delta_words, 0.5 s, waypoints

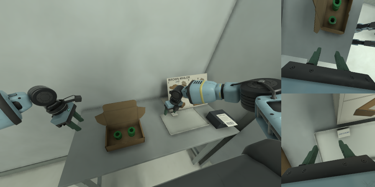R 223 547 479, -3 99 11, 96 0 29, 68. L -317 422 289, 25 97 6, 25 0 -97, 46. Base. Head -15 37. Camera 627, 0 61 79, 100 0 0

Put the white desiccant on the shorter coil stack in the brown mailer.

R right 60 down 15 away 34 tipnear 1 cw 3 tipright 1 L right 0 B500500500 E500500
